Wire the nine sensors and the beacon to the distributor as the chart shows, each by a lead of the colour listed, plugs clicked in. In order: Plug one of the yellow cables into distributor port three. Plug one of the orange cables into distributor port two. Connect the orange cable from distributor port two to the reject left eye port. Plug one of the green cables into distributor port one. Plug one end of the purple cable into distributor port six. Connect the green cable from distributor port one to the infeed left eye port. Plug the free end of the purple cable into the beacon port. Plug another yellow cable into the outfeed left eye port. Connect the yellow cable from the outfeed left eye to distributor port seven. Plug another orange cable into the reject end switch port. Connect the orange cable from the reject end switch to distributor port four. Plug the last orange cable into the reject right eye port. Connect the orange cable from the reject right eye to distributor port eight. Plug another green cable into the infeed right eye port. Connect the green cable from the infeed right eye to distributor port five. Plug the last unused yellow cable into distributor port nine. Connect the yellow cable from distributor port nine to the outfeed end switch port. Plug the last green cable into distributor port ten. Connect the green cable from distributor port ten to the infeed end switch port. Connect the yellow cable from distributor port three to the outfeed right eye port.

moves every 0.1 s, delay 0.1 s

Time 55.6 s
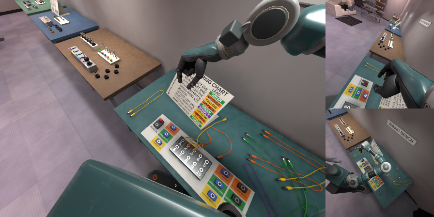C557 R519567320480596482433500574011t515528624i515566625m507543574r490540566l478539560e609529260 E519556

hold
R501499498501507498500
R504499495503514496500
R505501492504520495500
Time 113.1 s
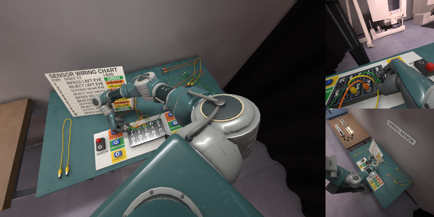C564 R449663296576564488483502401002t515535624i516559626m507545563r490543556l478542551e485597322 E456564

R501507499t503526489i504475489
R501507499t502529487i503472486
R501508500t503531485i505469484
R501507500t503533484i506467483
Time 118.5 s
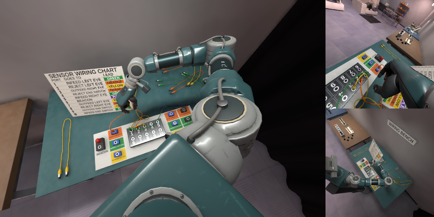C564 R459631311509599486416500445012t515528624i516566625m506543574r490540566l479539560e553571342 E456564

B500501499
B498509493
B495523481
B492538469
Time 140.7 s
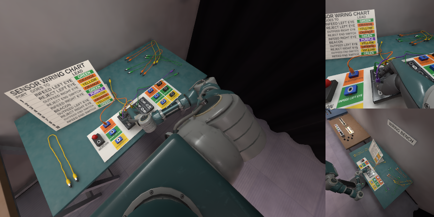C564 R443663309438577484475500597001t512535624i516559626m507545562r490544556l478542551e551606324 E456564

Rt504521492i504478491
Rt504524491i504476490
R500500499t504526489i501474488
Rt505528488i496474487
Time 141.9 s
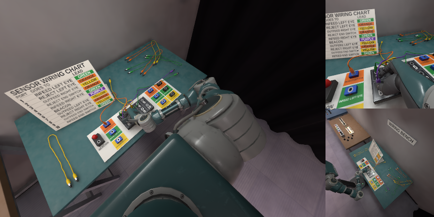C564 R442663309438577484475500597001t509536624i516557626m507545562r490544556l478542551e551606324 E456564

R500508499
R500509499
R500510498
R500509498
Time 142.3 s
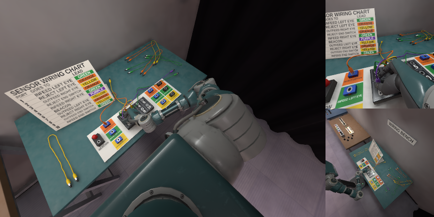C564 R442665309437576484475500597001t512535624i516558626m507545562r490544556l478542551e551607323 E456564

R500509497
R500509497
Rt506534483
R500509498
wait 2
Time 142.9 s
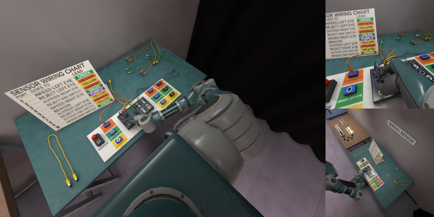C564 R441665309437576485475499597001t512535624i516558626m507545562r490544556l478542551e550608323 E456564

R500506498
R500503498
R500500499
R500498499e499496504
R500497499
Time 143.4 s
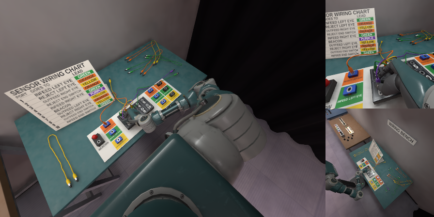C564 R442665309438577484475500597001t512535624i516558626m507545562r490544556l478542551e551607323 E456564

R499496499t508530488i506471486
Rt508529488i506472486
Rt508532486i506469484
R500497498t509536483i507467482
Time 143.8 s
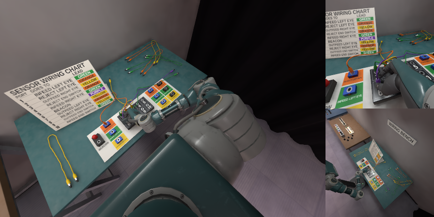C564 R442665309438577484476500597001t511535624i516557626m507545562r490544556l478542551e551606324 E456564

hold
hold
R500499499t510535483
R500500499t508527489i505474488
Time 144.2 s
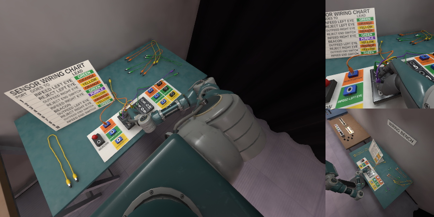C564 R442665309438577484476500597001t510535624i516557626m507545562r490544556l478542551e551607324 E456564

Rt502510497i501491497
R500499499t500499500i500501500
Rt500499500i500501500
Rt501499500i500502500
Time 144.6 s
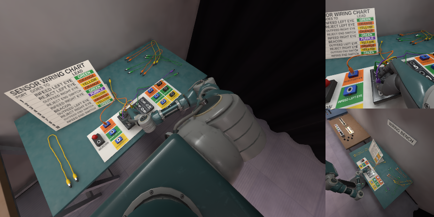C564 R442665309438577484475500597003t510534624i516559626m507545562r490544556l478542551e551607324 E456564

Rt501499500i500502500
Rt501496499i499505499m500500502r500499501l500499501
Rt503494499i499506499r500500503l500500503
Rt504496500m500499507r500499505l500499504
R501500498i500502500m500498508r500496505l501498506
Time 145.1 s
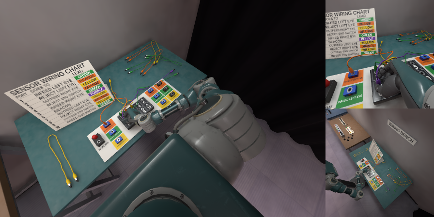C564 R442664309438577484475500597010t511529624i515564625m507545564r490543557l478542552e551607324 E456564

Rt502501500r500498506
Rt501501500m500501503r500500503l500499502
Rm500500502r500501503l500500502
Rm500500502r500500502
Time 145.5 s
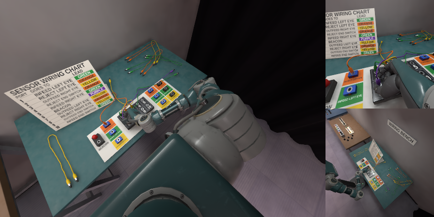C564 R442664309438577484475500597012t514528624i515566625m507543572r490541564l478540558e551607324 E456564

hold
R506495501m499500502
R518486507501498498500l501499501
R532481516502494495500
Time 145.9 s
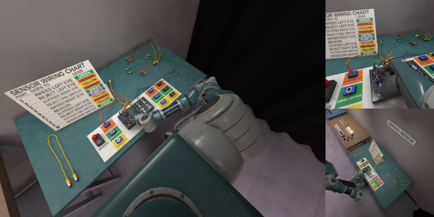C564 R444663310438577484475500597011t514528624i515566625m506543574r490541565l478540559e552606324 E456564

R542481525503489491500
R547485532504485488500e538437518
R548489536505483486500
R547494538507482485500
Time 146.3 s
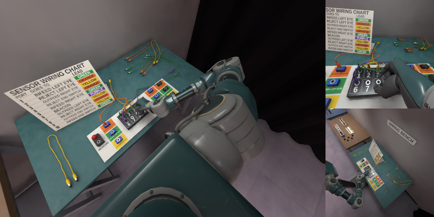C564 R463656322454586479458500591011t514528624i515566625m506543574r490541566l479539560e566586331 E456564

R545497539509482485500
R544500540510482484500
R543501541512483484500
R542503543514484485500
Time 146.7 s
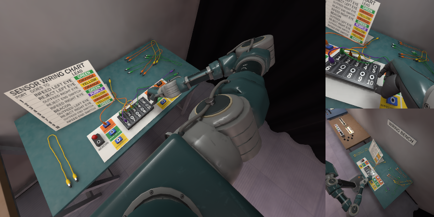C564 R484656340481596482436501577011t514528624i515566625m506543574r490541566l479539560e578565330 E456564

R540505545515486486500
R536506547517489486500
R530506550518494486500
R524505553519500485500
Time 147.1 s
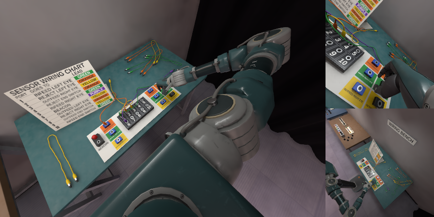C564 R502658361503600503423500563011t514528624i515566625m506543574r490541566l479539560e582559328 E456564

R518504555521506485500
R515502556521511484500
R516499556519514483500e476518514
R519498555517514483500e475516514
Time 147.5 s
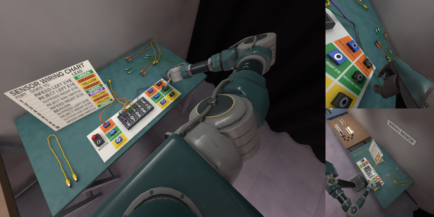C564 R511660387528591529430499571011t514528624i515566625m506543574r490541566l479539560e577564331 E456564

R524498552515513483500
R525504545512511484500
R522512536510509486500
R516519523507506490500
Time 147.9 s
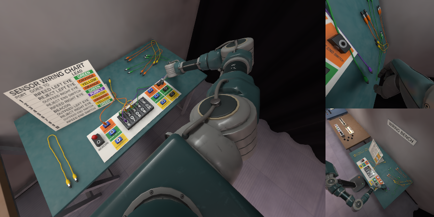C564 R523660409555574538443500582011t514528624i515566625m506543574r490541566l479539560e567570335 E456564

R508521511504503494500
R503516503
R500508499
hold
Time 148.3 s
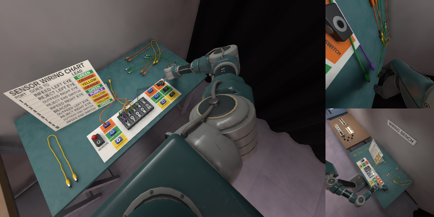C564 R527668414562568539447500585011t514528624i515566625m506543574r490541566l479539560e560578337 E456564

hold
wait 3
R499498499
hold
hold
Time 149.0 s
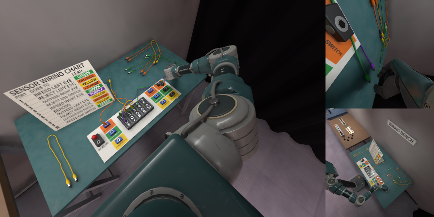C564 R527668414562568539447500585011t514528624i515566625m506543574r490541566l479539560e559578337 E456564

hold
R499511498503500502500
R499524498505500503500
R499526498504500502500
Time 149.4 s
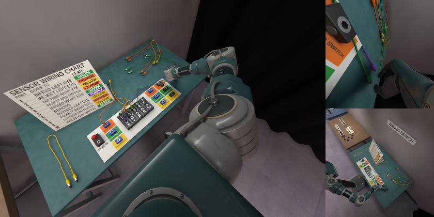C564 R526671415561568541447497585011t514528624i515566625m506543574r490541566l479539560e559580337 E456564

R500519499502500501500e487512499
R500509498
hold
R500500498t503500501
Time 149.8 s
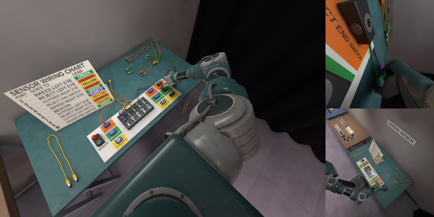C564 R526678415560568543447494584011t513528624i515566625m506543574r490541566l479539560e554585336 E456564

hold
Rt503502501i500497500
Rt502505500i500495500
Rt502506500i500495500
Rt502507500i500495500
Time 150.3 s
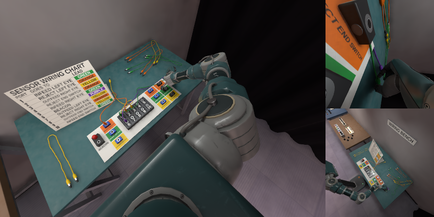C564 R526678415560568543447494584007t513531625i515563626m506543574r490541566l479539560e554585336 E456564

Rt503506500i501495500
Rt503502500i500498500
Rt503506498i501494498m500500499l500500499
Rt503511496i501490496m500500497r500500497l500500498
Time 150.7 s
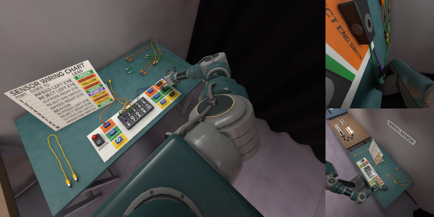C564 R526678415560568543447494584003t513534625i516561626m506543575r490541566l479539560e554585336 E456564

Rt503514495i502487495l501500497
Rm500500497r500500497
Ri502487496m500500497r500500497l501501497
Rt503513496m500500497
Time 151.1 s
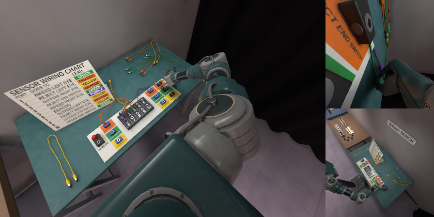C564 R526678415560568543447494584001t513535624i516559625m506544571r490540563l479539557e554585336 E456564

Rm500500497r500500497l500500498
Rm500500497r500500497l500500498
Rt504516495i503484494m500500497l500500498
Rt504524491i504477490m500500497r499501498l500501498
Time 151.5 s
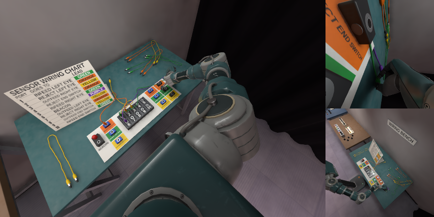C564 R526678415560568543447494584001t513535624i516559626m506544568r491540559l479539554e554585336 E456564

R500498498t505526489i505474488m500500497
R498491496t504526489m500500497r499501498l500501499
R494481494t506525490m500501498l500501499
R489465491499500500500t506518494i502480492m500501498r500501498l500501499
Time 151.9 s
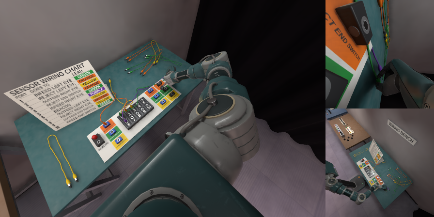C564 R525676414560568543447494584000t511537624i517559625m506544564r490541557l478541552e555584336 E456564

R482456484497501501500t506511497i501487496l500501499
R474453477495501502500t506513496i502486495r500502499
R467456472493501503500t506517495i503484494
R463461469491501505500t504520493i503481492
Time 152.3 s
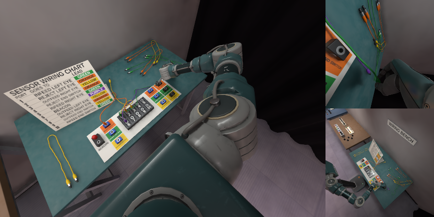C564 R516658406558571539447497585002t513535624i516559626m506545563r490543556l478542551e561575337 E456564

R461465467489501507500t504522491i504479491e500486504
R459469465488500510500t504525490i504477490e498488504
R459473463487500512500t505527488i505474488e496491504
R459476462486500514500t505526489
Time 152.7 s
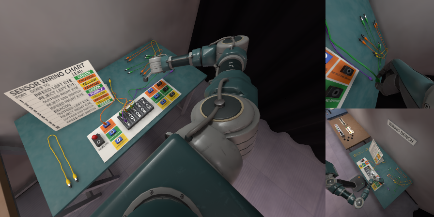C564 R499644392549584526448504585001t513536624i520559626m506545563r490543556l478542551e562570338 E456564

R459478461485501515500i501474487
R459480460484501517500t508525490
R459482460484500520500
R459484459484501521500t509526489i504474488
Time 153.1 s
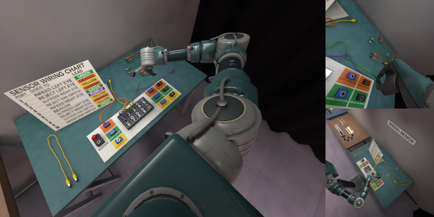C564 R480636375527596505446510584001t511536624i517559625m506545563r490543556l478542551e561568340 E456564

R460486458484501522500
R460488458484501523500t509523491i503477490e502501499
R462490458484502523500t508525490i504476489e501502499
R462491458485504524500t508526489i504474488e501507498
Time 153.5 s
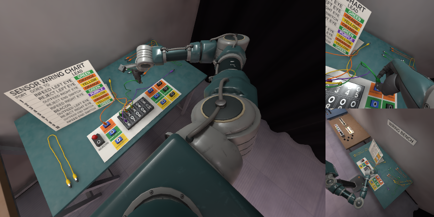C564 R461630356494598482444511582001t513536624i518559626m506545562r490543556l478542551e561569340 E456564

R462492457486504525500e500512497
R463494455487505525500e498515497
R464496454487507524500e495524495
R465498452488508524500e491535491
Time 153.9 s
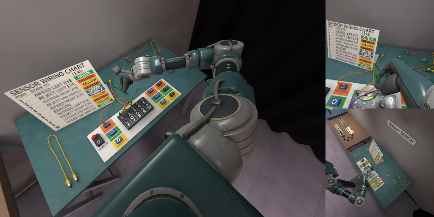C564 R443627337458584465447508584001t515536624i516559625m506545562r490543556l478542551e559573339 E456564

R465500450490510523500t504524490i504477490
R466502448493514521500t503522491i504479491
R469505447495518518500t503524490i504477489
R474509447498522512500t503526488i502474487e465573450
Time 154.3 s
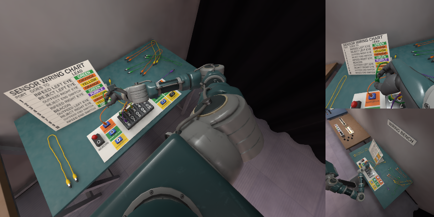C564 R427626316428560466460505592001t516536624i519559626m506545562r490543556l478542551e553594332 E456564

R480512450501526505500e457567442
R488516457502527497500t503526489i505474488e454555439
R497522466502527491500e457540442
R505530476502525487500e466527451
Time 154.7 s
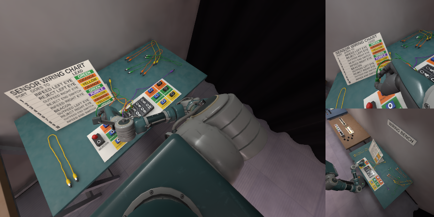C564 R420632298418557495496503600001t515536624i516559625m506545562r490543556l478542551e536623309 E456564

R510536484501522486500e476518460
R513538494500516488500e490510474
R513537501499510491500e501505487
R511530505499505494500t501519493i503480492
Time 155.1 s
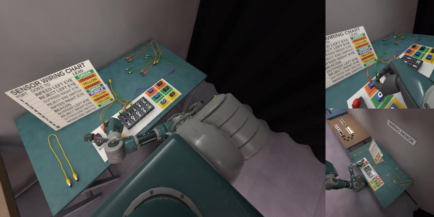C564 R425647294431570517525500597001t515536624i516559625m506545562r490543556l478542551e526632292 E456564

R509522505t501512497i502487496
R505512502
hold
Rt501513496
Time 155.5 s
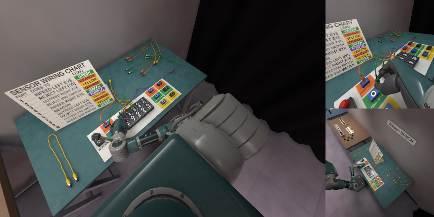C564 R428656296434573519527500596002t515535625i516559626m506545562r490543556l478542551e529632290 E456564

hold
hold
hold
hold
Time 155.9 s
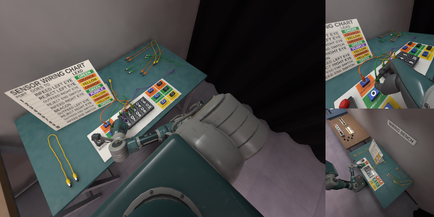C564 R428656296434573519527500596002t514535625i516559626m506545562r490543556l478542551e529632290 E456564

hold
hold
hold
hold
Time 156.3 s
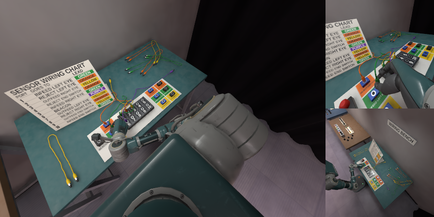C564 R428656296434573519527500596002t514535625i516559626m506545562r490543556l478542551e529632290 E456564

Rt500512496
hold
hold
hold
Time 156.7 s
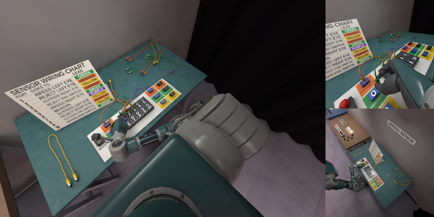C564 R428656296434573519527500596002t514535625i516559626m506545562r490543556l478542551e529632290 E456564

hold
hold
hold
hold
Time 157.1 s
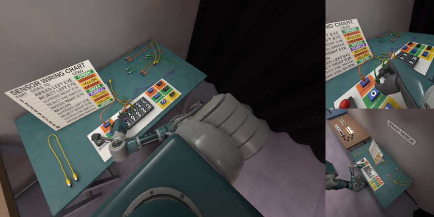C564 R428656296434573519527500596002t513535625i516559626m506545562r490543556l478542551e529632290 E456564

hold
R494501496
R489503494
R486504493
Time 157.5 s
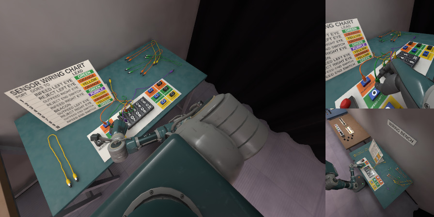C564 R426656295434573518527500596002t513535625i516559626m506545562r490543556l478542551e527632290 E456564

R487504493
R491507495e490500498
R494511496e494500499
R497512498e498500498
